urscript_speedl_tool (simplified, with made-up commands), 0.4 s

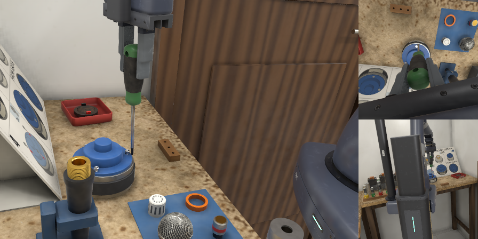R -54 174 555, 2 100 1, 72 -1 -70, 32. Camera 392, 5 42 90, 99 -11 0

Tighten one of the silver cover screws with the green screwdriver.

speedl(in_tool([0.002, 0.000, -0.019, 0.01, 0.01, -0.43]), a=5)
rq_move(204)
